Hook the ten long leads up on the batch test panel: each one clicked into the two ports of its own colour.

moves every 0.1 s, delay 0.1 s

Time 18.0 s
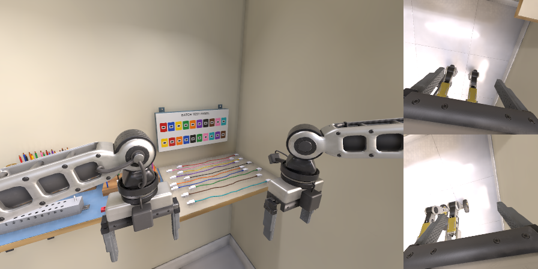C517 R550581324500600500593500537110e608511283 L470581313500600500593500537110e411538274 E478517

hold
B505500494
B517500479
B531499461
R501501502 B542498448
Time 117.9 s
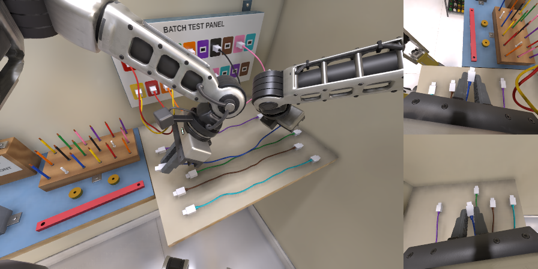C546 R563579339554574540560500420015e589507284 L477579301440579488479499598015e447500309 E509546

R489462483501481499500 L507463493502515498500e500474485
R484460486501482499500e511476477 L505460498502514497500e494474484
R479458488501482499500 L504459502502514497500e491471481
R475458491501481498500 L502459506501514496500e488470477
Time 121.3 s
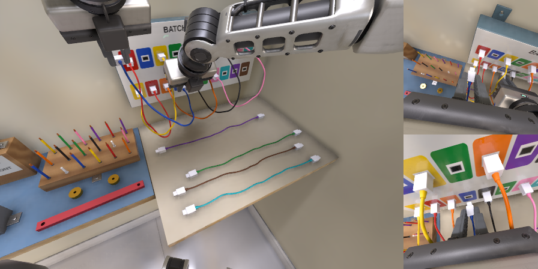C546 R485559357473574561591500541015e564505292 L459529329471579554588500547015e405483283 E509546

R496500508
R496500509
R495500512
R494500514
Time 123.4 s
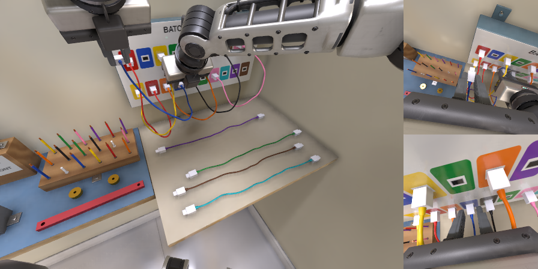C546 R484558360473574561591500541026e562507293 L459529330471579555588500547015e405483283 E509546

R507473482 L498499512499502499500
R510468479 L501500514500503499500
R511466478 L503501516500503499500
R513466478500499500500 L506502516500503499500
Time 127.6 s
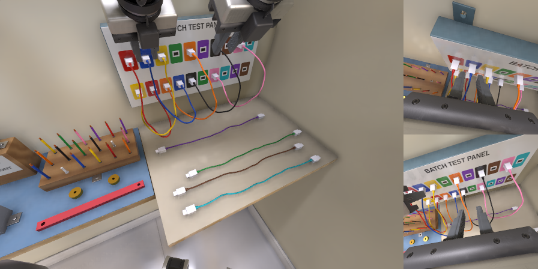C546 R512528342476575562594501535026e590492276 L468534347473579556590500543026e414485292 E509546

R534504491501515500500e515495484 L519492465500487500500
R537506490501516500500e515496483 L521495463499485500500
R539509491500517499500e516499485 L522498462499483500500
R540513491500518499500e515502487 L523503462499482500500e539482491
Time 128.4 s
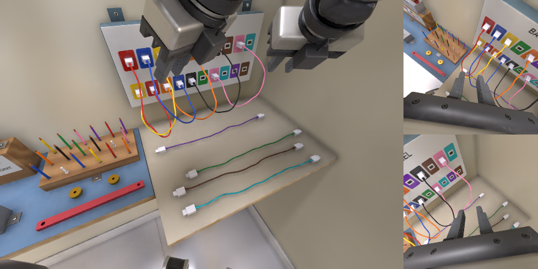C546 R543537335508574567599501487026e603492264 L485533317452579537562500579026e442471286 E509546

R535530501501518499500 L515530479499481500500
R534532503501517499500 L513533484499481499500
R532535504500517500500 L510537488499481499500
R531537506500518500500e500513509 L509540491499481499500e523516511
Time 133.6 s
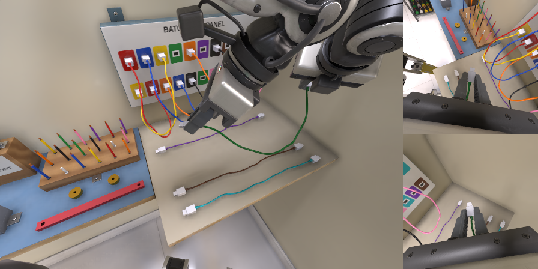C546 R561545336525571566593500464015e608496261 L494548304446583514523499597015e455480295 E509546

R462472510501481501500 L493473510500514500500e486484484
R460476514500481500500 L492475514500514501500e486485484
R457480517500481500500 L491477517500513501500e485490489
R455486521499482500500 L490480519500513502500
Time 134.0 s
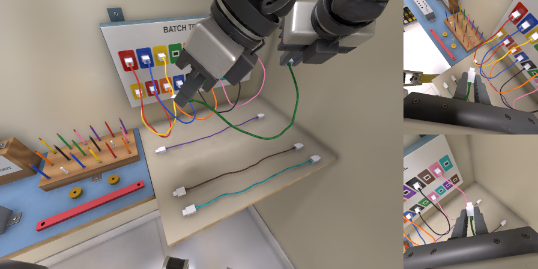C546 R545532340505571571600501492015e604492263 L491536309450583525543500590015e449472287 E509546

R454492523499482500500 L490484521500514502500
R455497524499483500500 L490488522501514502500
R457502524499484500500e474505524 L490492523501513501500
R460509524499486500500e473507523 L490495523501513501500
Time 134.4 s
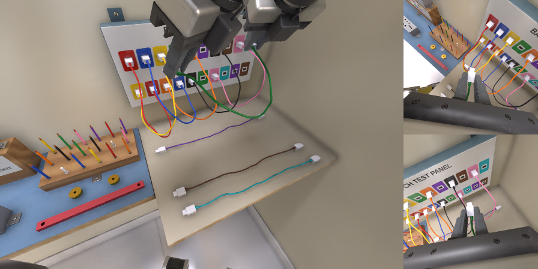C546 R526528349487572568598501518015e594493273 L487529317454582535561501580015e442472287 E509546

R463515523499488499500 L490497523501513501500
R469522520499490499500 L491499521501513501500
R475528518499492499500 L491501520501512501500
R483535514500495500500 L492502519501511501500
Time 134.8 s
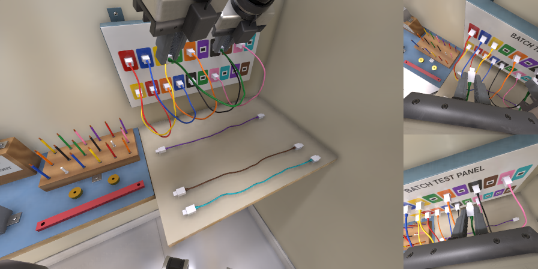C546 R510534359475574563593500536015e582497283 L482527327460581544575501566015e434474288 E509546

R490540510500498500500e492517511 L492502518501511501500
R496539505e497514507 L494503515501510500500
R499535502e499514506 L495503512501508500500
R500527501e500511504 L496502509501506500500
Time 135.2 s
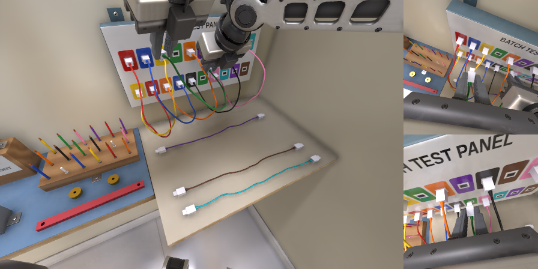C546 R504550364473574562591500540015e578504288 L479529335467580551585501553015e428477290 E509546

R500518501 L497502507501505500500
R500509500 L498501504
hold
hold
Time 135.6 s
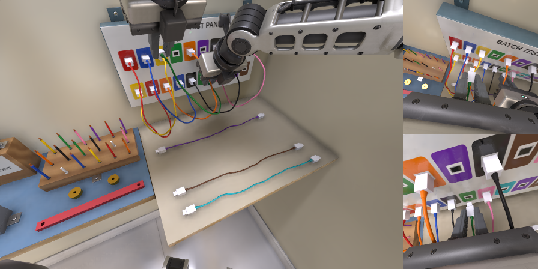C546 R504559364473574562591500540015e578508290 L478529338471579554588500547015e424478290 E509546

hold
hold
R498500504
R496500509
R495500510
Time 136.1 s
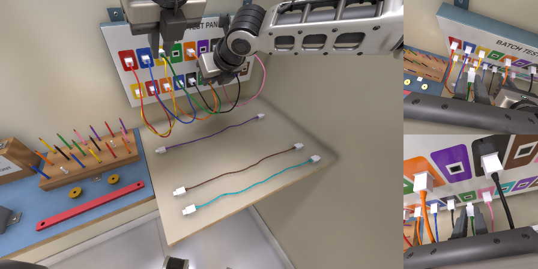C546 R504559365473574562592500540015e578508290 L478529338471579554588500547015e424478290 E509546

R496500508
R496500509
R495500512
R494500514
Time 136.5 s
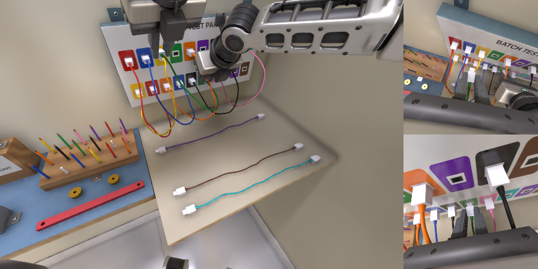C546 R502559369473574561592500540015e574510292 L478529338471579554588500547015e424478290 E509546

R493500515
hold
hold
R494500513 L497502503
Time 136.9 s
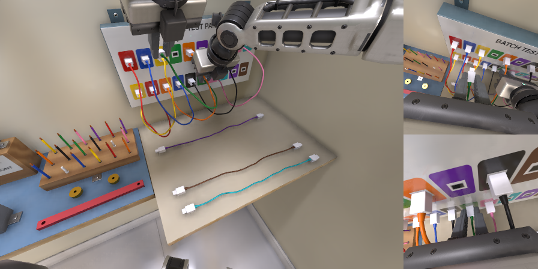C546 R501559371473576560591500541015e571511294 L478529338471579554588500547015e424478291 E509546

R494500512
R498500505 L499502503
R500500499
R501500498
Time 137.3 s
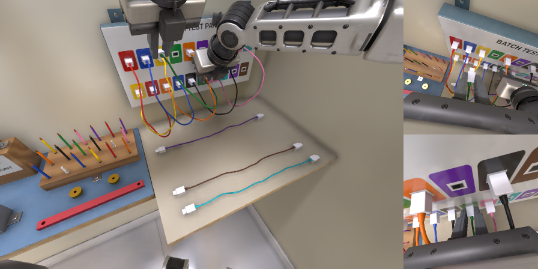C546 R502559370473575560591500540015e572511293 L478529338471579554588500547015e424478290 E509546

hold
hold
hold
R500500498500500500511
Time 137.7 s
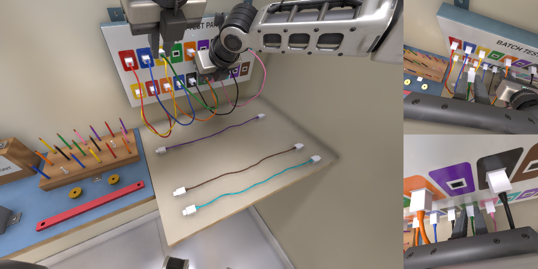C546 R502559370473574562592500540015e574510292 L478529338471579554588500547015e424478290 E509546

hold
R501498498 L500500501
R502493496e503493497 L499499505499501499500
R504486492e506487494 L499498510
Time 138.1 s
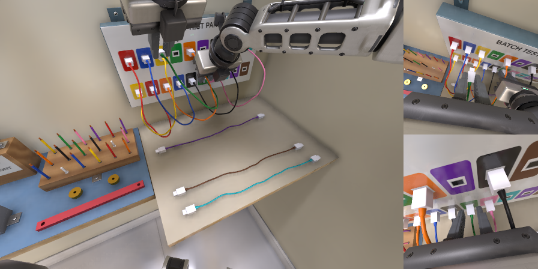C546 R502558369473574562592500540026e574510292 L478529338471579554588500547015e424478290 E509546

R506478486 L500497514499501499500
R508472481 L501497516499502499500
R510467479 L503498518499502499500
R511465478 L504500518499502499500
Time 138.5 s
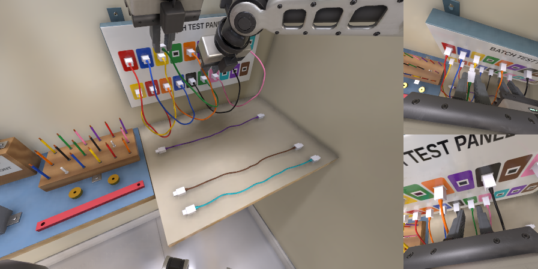C546 R505548362473574562592500540026e578504288 L478528344474581553589499545015e424480292 E509546

R514467477500499500500 L508502517500502500500e509502505
R517469478 L511505515501502500500e512501505
R522474483500498501500 L515509510502501501500
R526481488500497501500e524495482 L517512507502501502500
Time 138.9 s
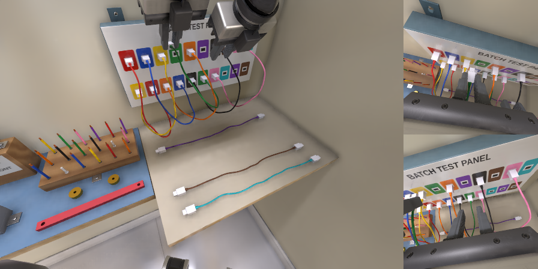C546 R511534353472573562591500541026e587497281 L482530351475581554590499543015e428481294 E509546

R526488494e520499486 L513514508502501502500
R522491499499499500500 L506515509
R516496503 L500514509501501500500
R513498504499500499500 L498511507500502500500
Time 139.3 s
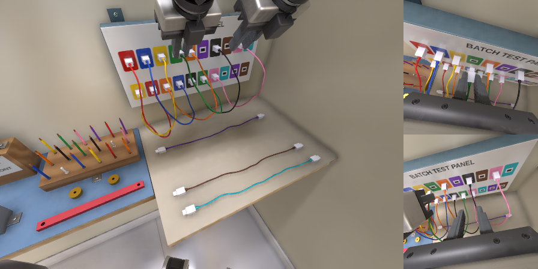C546 R522529351469573561590501544026e595497275 L486536355474579556591500542015e434483297 E509546

R508500502 L498506503
hold
R500500501
hold
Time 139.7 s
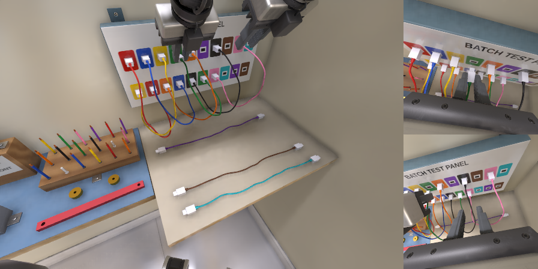C546 R524529351470574560590501544026e597498274 L486538356475579556591500540015e433484298 E509546

L500499501
L498499505
L496500509501500500500
L495501510
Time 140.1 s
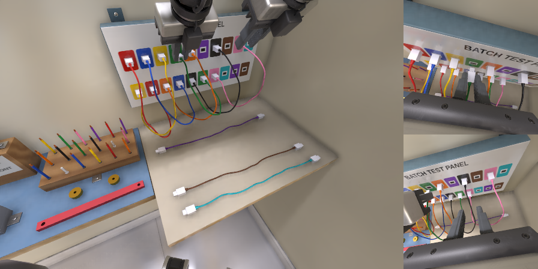C546 R524529352470574560590501544026e597498274 L485538357475579556591500541015e433484299 E509546

L496500509
L496500510
L495499512
L493500514
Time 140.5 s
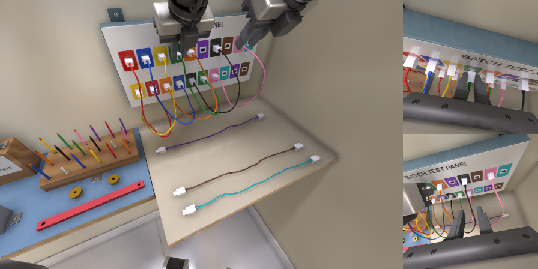C546 R524529352470574560590501544026e597498275 L484538361475579556592500540015e432486300 E509546

L492500516
hold
L493500514
hold
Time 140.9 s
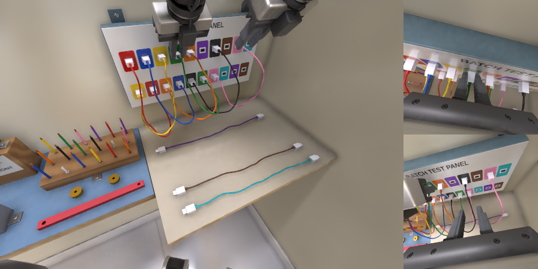C546 R524528352470574560590501544026e597498275 L483538362476580555592501540015e432487301 E509546

L494500512
L497500506
L499500500
L500500499
hold
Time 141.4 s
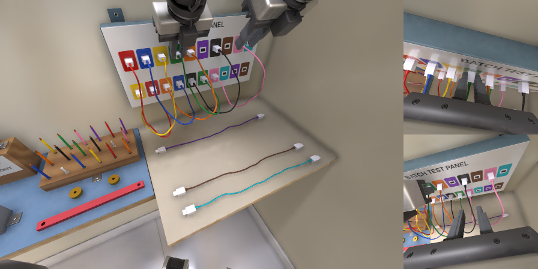C546 R524529352470574560590501544026e597498274 L483538361475579556592500540015e432486300 E509546

hold
L500499499500500500511
hold
hold
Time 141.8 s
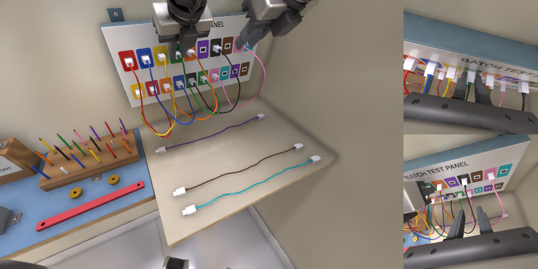C546 R524529352470574560590501544026e597498274 L483538361475579557592500540026e432486299 E509546

hold
R503500498500501500500 L501497497
R506499495500503500500 L503492493
R511498492500506500500 L506488484500498500500
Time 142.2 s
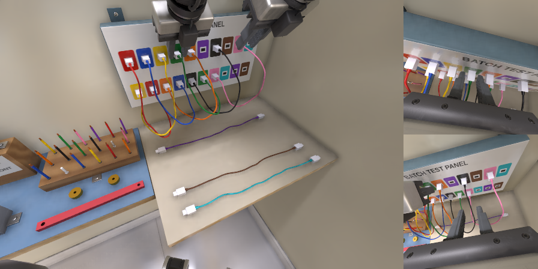C546 R525529351471574560590501543026e597498274 L484537360475579557592500540026e432486299 E509546

R515498489500508500500 L509487475499496500500
R519499487500510500500 L511489466499493500500
R521500486500512500500e510493485 L511491460499490500500e514485488
R522503486500513500500e509494485 L511494455499489501500e517484487
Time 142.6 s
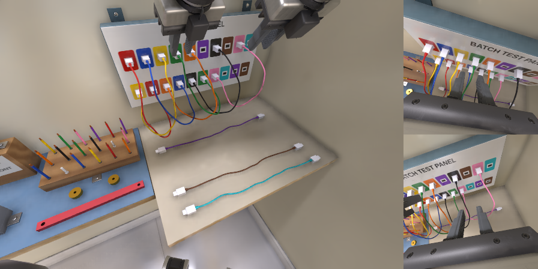C546 R532528346479574564595501531026e601497270 L487532349471579554588500547026e434482296 E509546

R523506485500513500500e510496486 L511497452498487501500e519487488
R524510485500514499500 L511504451498485500500e520490491
R525515486500516499500 L511510451498484500500e521492492
R524520488500516499505 L508517452499484500505e522495494
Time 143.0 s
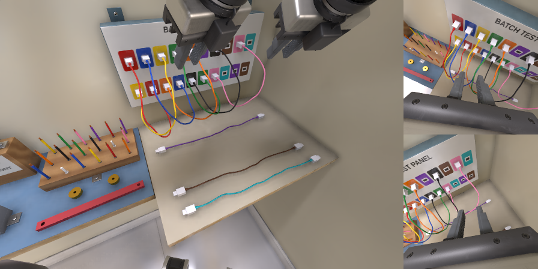C546 R542531340493574567599500511026e605495263 L492532328461580546577501564026e442476291 E509546

R524527489500516499500 L506525455499483500500e522498497
R523533491500517499500 L503532461499483499500e521502500
R521538494500517499500 L499538468500483499500e520505503
R520541497499517499500 L495542475500483500500e519509506
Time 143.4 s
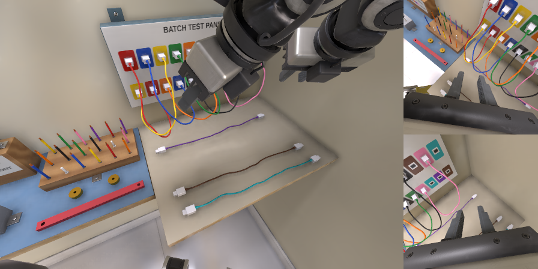C546 R552543335510573567599499486031e608496261 L494543310451580534559502580031e452474290 E509546

R519543499500516499500 L493545481501484500500
R517545502500516500500 L490546487501484500500
R515546505500515500500 L487546493501484500500
R513545510500514500500 L485545500501484500500
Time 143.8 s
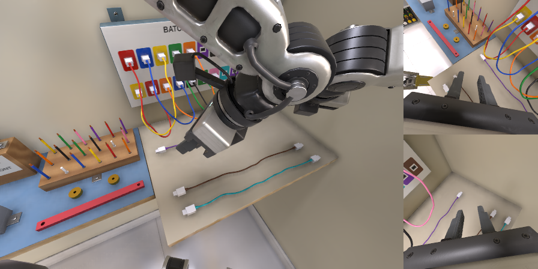C546 R560562335526574562593499463031e607502267 L490562302444579523538501592031e459479293 E509546

R511543515500513501500e487518522 L483543507501484500500
R507538521500513501500 L481538514500483500500
R501533528500513501500 L479533521500483500500e494520516
R495527534500514501500 L478527527500484500500e485523518
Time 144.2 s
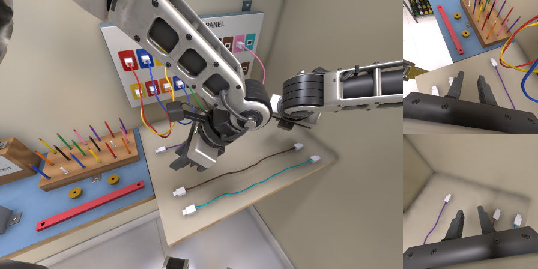C546 R564580343538574556583499445031e601510277 L482580306439579509514500599031e461489301 E509546

R491519539500515501500 L478519532500484500500e472531522
R487513541500515500500 L478513534500485500500e464535522
R486509541500514500500 L478509534500486500500e468530516
R488506535500512500500 L481506530500488500500e479520509
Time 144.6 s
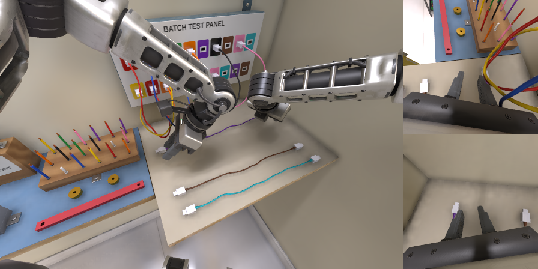C546 R560588359549574546569499428031e586518289 L473588320439579494491500600031e451501309 E509546

R491503527500510500500 L486504523500490500500
R494501517501506500500 L492503514501494500500
R497500508 L497501506
hold
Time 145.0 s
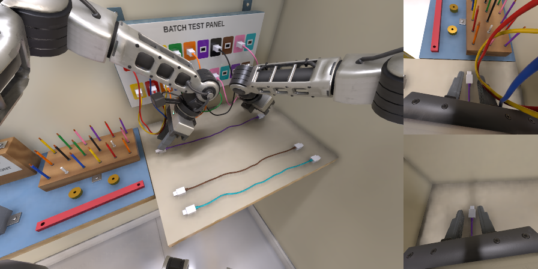C546 R557590370554574540559500419031e571525295 L468590328440579487478500598031e445508312 E509546

R500500500 L500499500500500500500
hold
R500501500 L500501500
R501507500 L501508500500498500500
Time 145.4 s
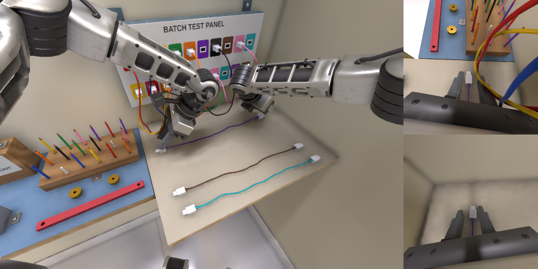C546 R557590370554574540560500420031e571525295 L468590328440579487478500598031e445508312 E509546

R501514499500499501500 L501515500500496500500
R501517500 L501517500
R500514500 L501514500e499512503
R500510500 L500510499e496512503
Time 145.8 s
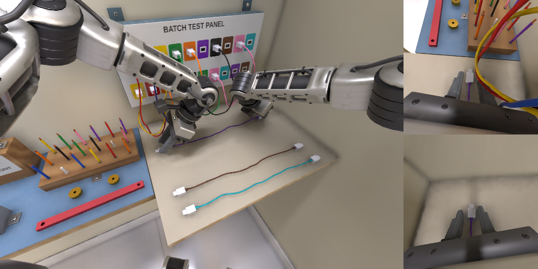C546 R557595370553574541560501420031e571528296 L468595329440579485475500597031e446511313 E509546

R500506500 L499507500e496512503
R500503500 L500504500
hold
hold
